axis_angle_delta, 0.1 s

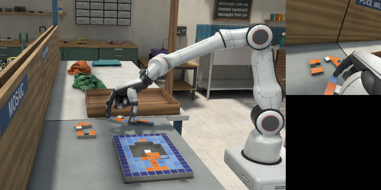R 678 -154 86, 22 26 -94, 76 -64 0, 66, tips 21 7 177, 22 125 178, 9 64 89, -14 60 79, -31 60 72. Base. Camera 818 1122 549, -18 -95 -27, -98 18 4

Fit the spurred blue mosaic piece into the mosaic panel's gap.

position: -1.0 1.5 0.4; rotation: -0.02 0.08 1.00 9.0; gripper: 5.1; thumb: 0.1 3.2 -0.2; index: 0.2 -3.1 -0.2; middle: 0.0 0.0 0.0; ring: 0.0 0.0 0.0; little: 0.1 -0.1 0.1
